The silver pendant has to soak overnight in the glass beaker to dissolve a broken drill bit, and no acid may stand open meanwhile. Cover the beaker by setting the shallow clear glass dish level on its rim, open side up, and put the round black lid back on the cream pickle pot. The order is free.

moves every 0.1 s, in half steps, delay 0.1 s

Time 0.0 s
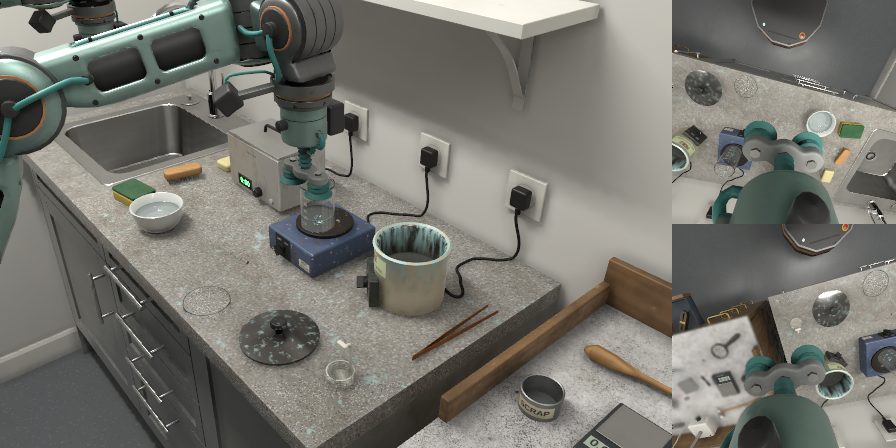C531 R491589415499600500436499577040e419556402 L407587497500600500436500577040e335550470

hold
R500496500 L500496500
R500484500e500486500 L500486500e500486500
R500470500e500468500 L500470500e500468502
R498456500e500456500 L498456500e500456500
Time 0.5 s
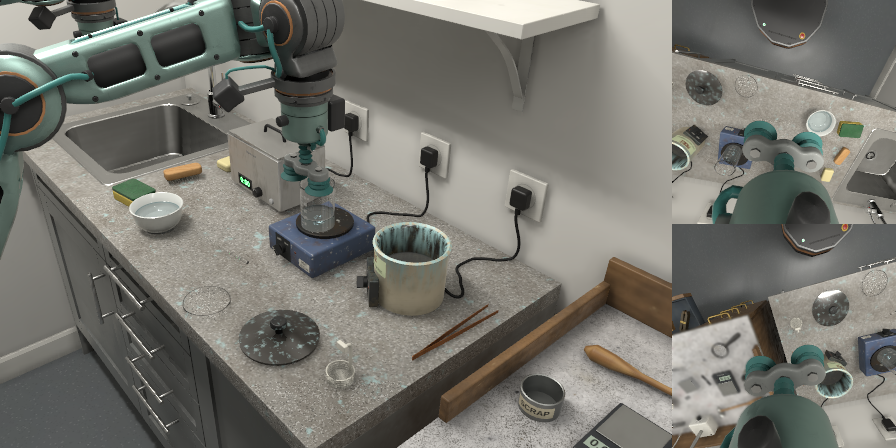C531 R492585415500600500436499577040e419554402 L408584497499600500436500577040e335547469

R498448500e499456504 L498448500e503456495
R500444500e497456505 L500444500e504458493
R500452500e500458502 L500450500e501458496
R500458500e500458500 L500458500e500458500
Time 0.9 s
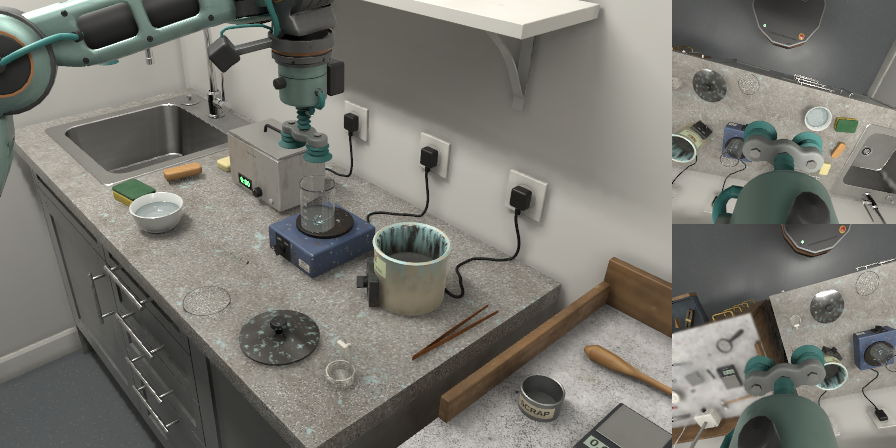C531 R491575415500600500436499577040e419544403 L407573497499600500436500577040e335538468

R500458500e500458500 L500460500e500458502
R500458500e500458500 L500460500e500458502
R500458500e500458500 L498458500e500458500
R500460500e500456500 L498458500e500458502
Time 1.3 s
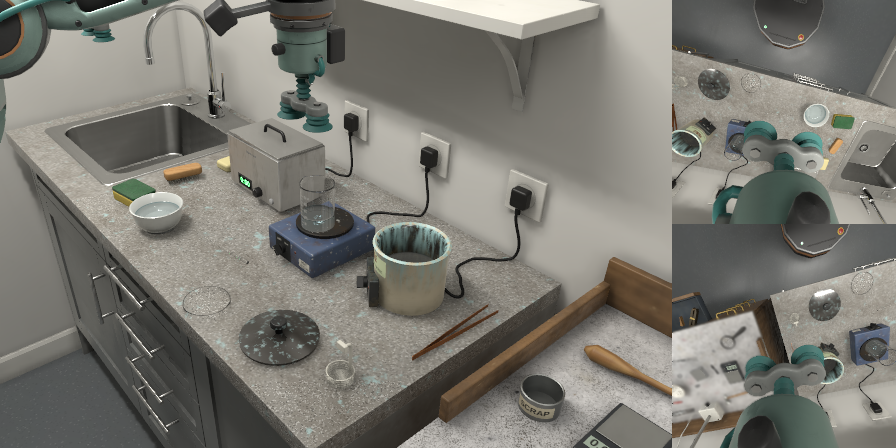C531 R491566415500600500436499577040e419536403 L407564497499600500436500577040e335529468

R500458500e500456500 L500458500e500456502
R498460500e500456498 L500460500e499456504
R500468500e501454494 L500468500e496456509
R500482500e501470494 L500482500e496470509
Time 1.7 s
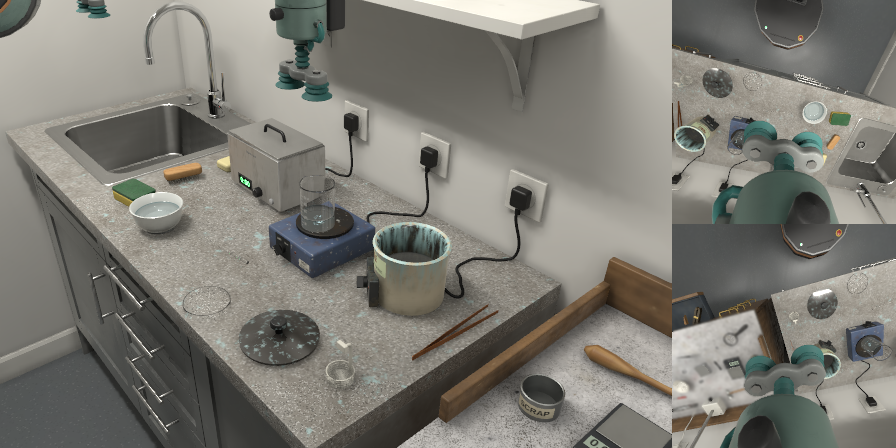C531 R491558415499600500436499577040e419526402 L407556497500600500436500577040e335520469

Le499488504
R500500500
hold
hold
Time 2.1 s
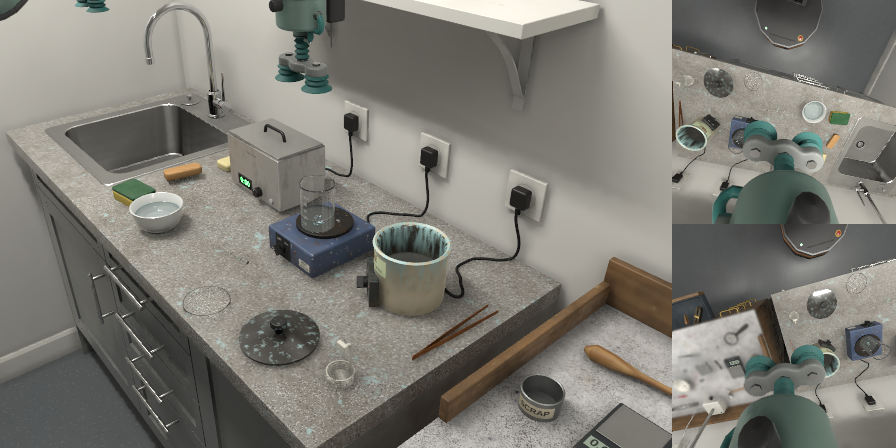C531 R491557415499600500436499577040e419525401 L408556497499600500436500577040e335518470

R498500501
R495510505500502498500
R494524509500504498500
R488546516500508498500e516492452
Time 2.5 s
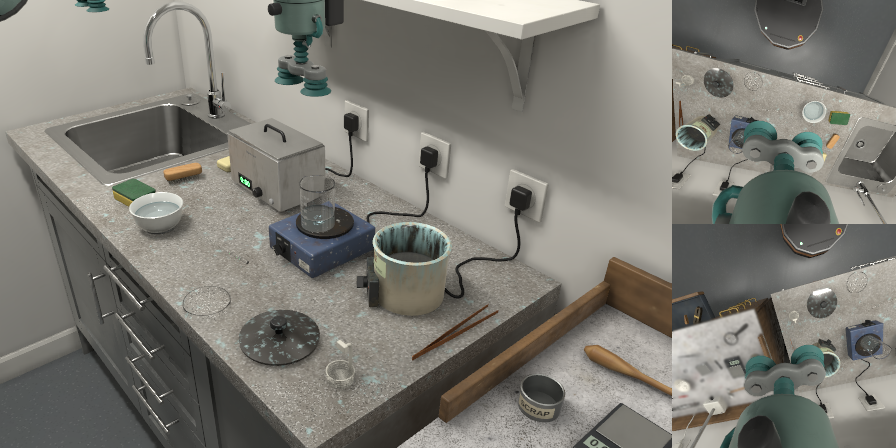C531 R491560416500600501437500578040e420524400 L407556497500600500436500577040e335518470

R483568521500512498500e532492409 L500500500
R477582525501514496500e545500379
R474588531503514495500e542508383
R473592537504514493500e541518407
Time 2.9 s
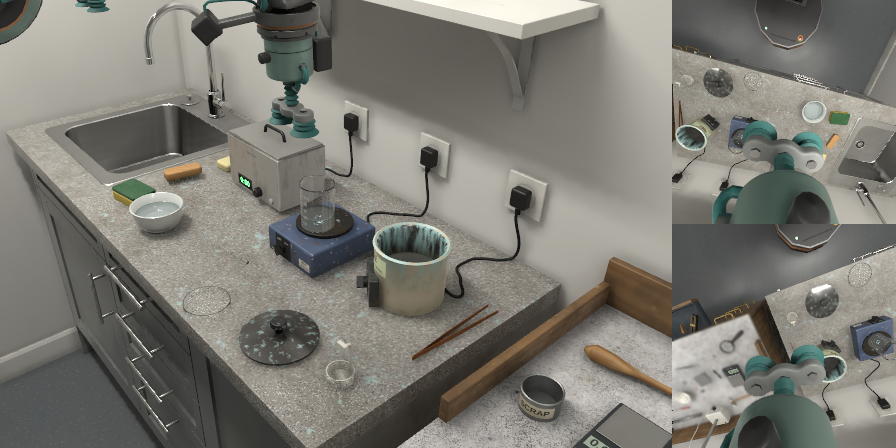C531 R487576422503600501445501583040e428524379 L408556497499600500436500577040e335518470

R472594539504516493500e546526435
R472596541504516493500
R472598541504516493500
R473598537503516495500
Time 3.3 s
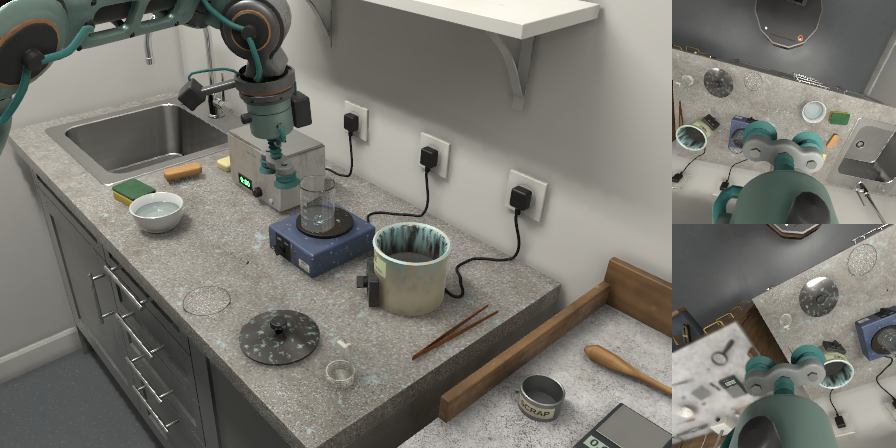C531 R481596430509600502455503589040e437530369 L407556497500600500436500577040e335518470

R474598533503516495500
R474598533503514495500
R473598535503514495500
R473600537503516495500
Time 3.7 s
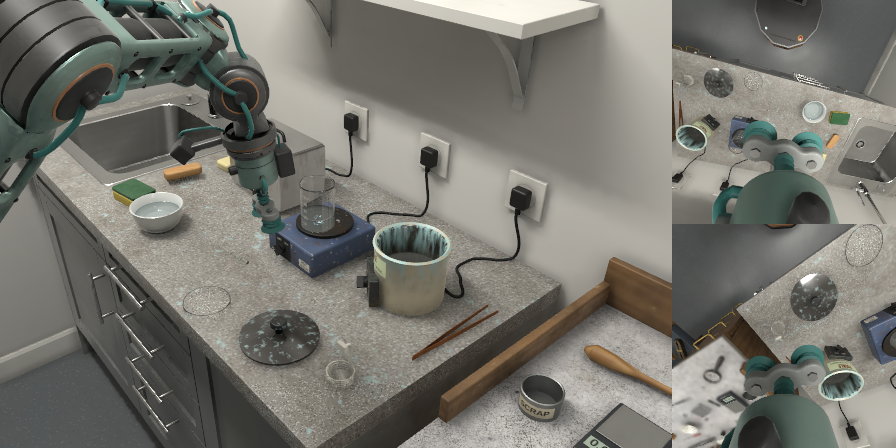C531 R475617437514599502465503594040e446537372 L407556497500600500436500577040e335518470

R473600537503516495500
R473598537503516495500e536540548
R473598535503516495500
R473598535503514495500
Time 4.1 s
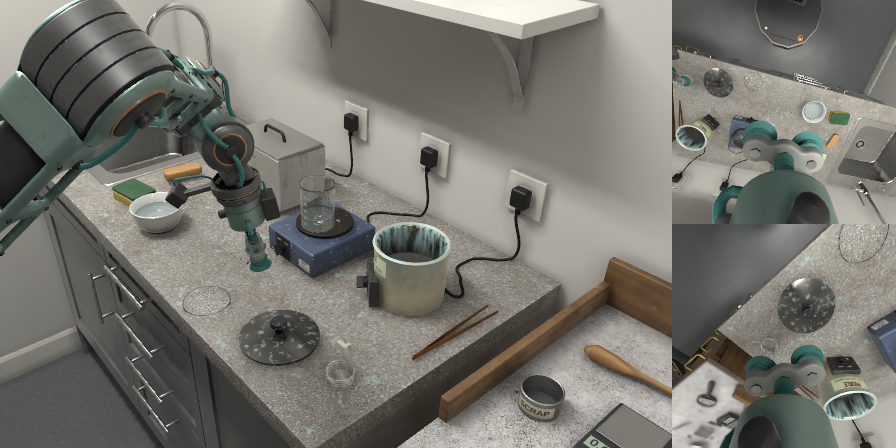C531 R470637445518598502477502597040e453545383 L407556497499600500436500577040e335518470

R473598535503514495500
R471598534504516493500
R471596534504516493500
R474588531503514495500
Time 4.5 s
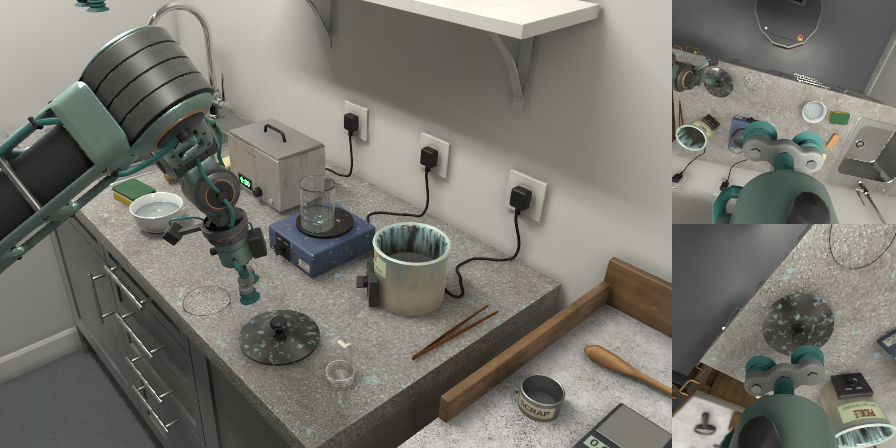C531 R464658452523597502489501599040e456554399 L407556497499600500436500577040e335518470

R479578528503512497500
R485556519503508497500e506544543
R489536512
R493516504500502498500
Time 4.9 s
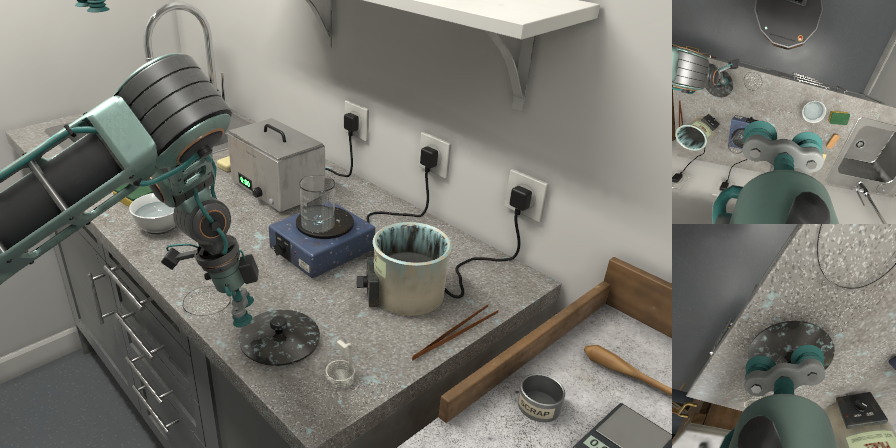C531 R461671456525597501495500600040e458563409 L408556497499600500436500577040e335518470

hold
hold
hold
R506510499500500500460
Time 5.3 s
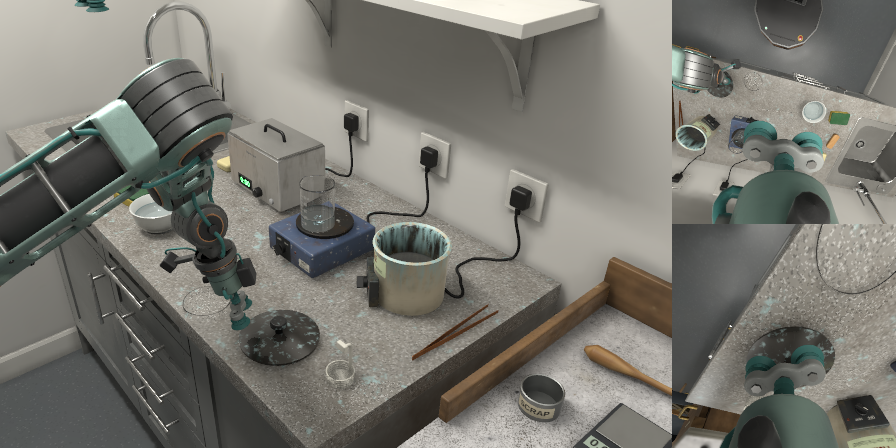C531 R460671456526597501496500600040e457564410 L407556497500600500436500577040e335518470

R510524500
R512536501
R514540501
R512536501
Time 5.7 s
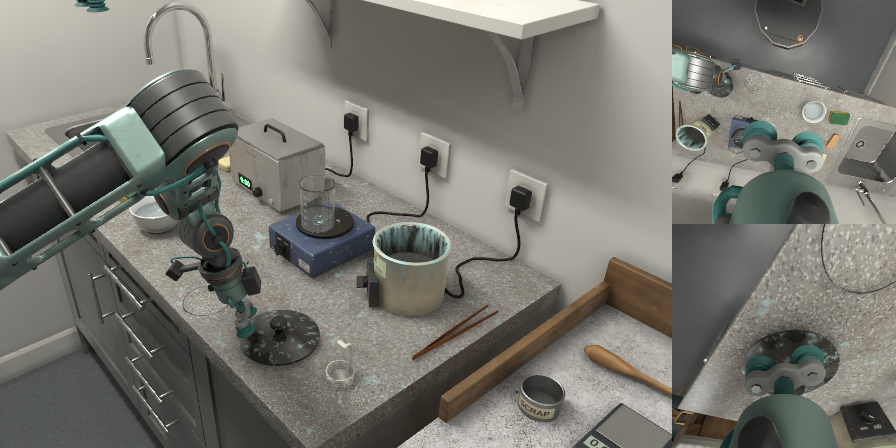C531 R463678457526597501496500600000e459569412 L407556497500600500436500577040e335518470

R508528500
R506520499
R504514499
R502512500
